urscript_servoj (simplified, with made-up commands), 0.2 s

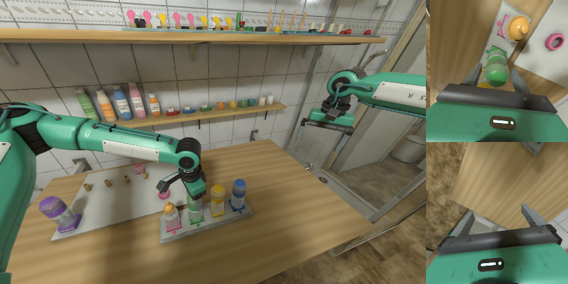R joints 132 54 -122 96 -67 90 -117, 581 -364 1168, 0 0 -100, 47 88 0, 110. L joints 107 30 -108 120 98 -75 30, 457 79 1005, 0 0 -100, 83 55 0, 68. Torso joints 648. Base. Camera 144 1 1459, 83 2 -55, 3 -100 0
right: servoj([2.2986, 0.9386, -2.1374, 1.6753, -1.1640, 1.5787, -2.0341])
right: rq_move(0)
left: servoj([1.8739, 0.5303, -1.8840, 2.1009, 1.7174, -1.3083, 0.5261])
left: rq_move(97)
set_torso([0.648])
set_base([0.000, 0.000, 0.0000])

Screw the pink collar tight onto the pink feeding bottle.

left: servoj([1.8850, 0.5334, -1.8722, 2.1009, 1.7343, -1.3207, 0.5219])
set_base([0.000, 0.000, -0.0001])
